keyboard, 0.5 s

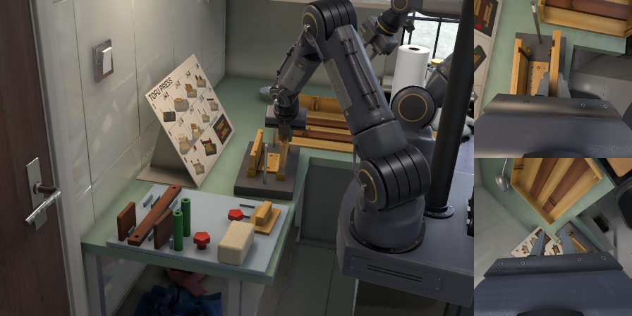R 377 483 1641, -41 85 33, 43 50 -75, 29. L 160 673 1495, 9 83 54, 99 0 -17, 14. Base. Camera 1598, 1 45 89, 100 -3 0

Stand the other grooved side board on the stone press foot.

R> a1 L> f5 s1 x4
